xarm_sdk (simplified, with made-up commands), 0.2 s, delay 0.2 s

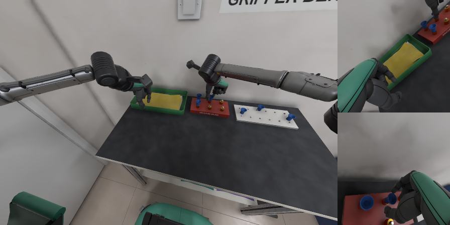R 667 -63 68, -1 -1 -100, 82 -58 0, 21, tips 15 22 124, 16 72 126, 6 44 74, -10 40 66, -22 39 59. L 493 217 129, 0 0 -100, -99 12 0, 12, tips 15 -27 124, 15 -66 126, 6 -43 74, -10 -40 66, -21 -39 60. Base. Head 14 35. Camera 173 22 446, 66 20 -73, 24 -97 -5
right.set_servo_cartesian([666.7, -63.0, 68.0, -180.0, 0.5, 54.7])
right.set_gripper_position(184)
right.move_thumb(15.4, 21.8, 124.3)
right.move_index(15.5, 71.7, 125.7)
right.move_middle(6.4, 43.5, 74.2)
right.move_ring(-9.7, 40.0, 66.0)
right.move_little(-21.7, 39.4, 59.4)
left.set_servo_cartesian([493.1, 216.9, 128.8, 179.8, 0.1, -97.0])
left.set_gripper_position(108)
left.move_thumb(15.0, -27.5, 124.3)
left.move_index(15.1, -66.1, 125.6)
left.move_middle(6.4, -43.3, 74.1)
left.move_ring(-9.8, -40.1, 66.0)
left.move_little(-21.1, -39.1, 59.7)
base.move(0.0, 0.0, 0.0)
head.move(14.2, 35.5)

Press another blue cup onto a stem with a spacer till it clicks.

right.set_servo_cartesian([666.4, -63.9, 91.6, -179.9, 0.6, 54.7])
right.move_thumb(15.5, 21.8, 124.3)
right.move_index(15.5, 71.5, 125.7)
right.move_middle(6.3, 43.6, 74.4)
right.move_ring(-9.8, 40.0, 66.1)
right.move_little(-21.2, 39.1, 58.6)
left.set_servo_cartesian([493.0, 216.8, 129.1, 179.8, 0.1, -97.0])
left.set_gripper_position(109)
left.move_thumb(14.9, -27.6, 124.3)
left.move_index(14.7, -66.6, 125.1)
left.move_middle(6.4, -43.4, 74.3)
left.move_ring(-9.8, -40.0, 65.4)
left.move_little(-20.8, -39.0, 59.7)
base.move(0.0, -0.1, 0.0)
